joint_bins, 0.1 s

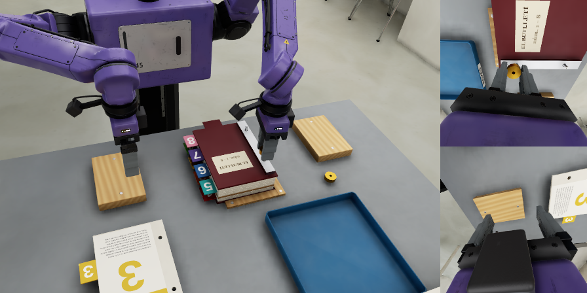R joints 128 39 64 105 -31 -100 -1, 470 -143 136, 0 0 -100, 100 -1 0, 94. L joints 151 5 16 95 6 -69 117, 519 171 113, 0 0 -100, -98 18 0, 28. Torso joints 615. Base. Camera 1090 -183 726, -68 28 -68, 33 94 6

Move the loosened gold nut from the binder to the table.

128 128 128 128 128 128 128 255 114 125 135 112 124 124 112 0 128 128 128 128
